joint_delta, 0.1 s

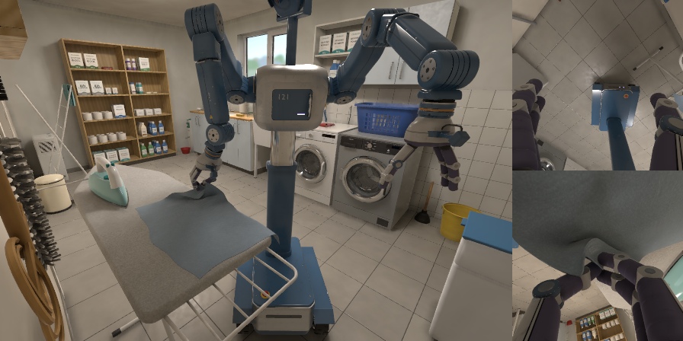R joints 132 12 128 -71 -36 123, 346 -351 941, -23 -40 -88, 51 -83 24, 0, tips 0 -4 143, 12 8 146, -12 5 145. L joints 129 0 67 0 -61 90, 659 225 1089, 0 0 -100, 0 -100 0, 126, tips 0 75 145, 12 -74 147, -12 -74 147. Torso joints 817. Camera 1152 -136 1296, -94 -1 -34, -1 100 0

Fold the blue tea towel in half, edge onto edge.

R520547475501507378500t500506497i500496499m500499500 L499500498500499500500
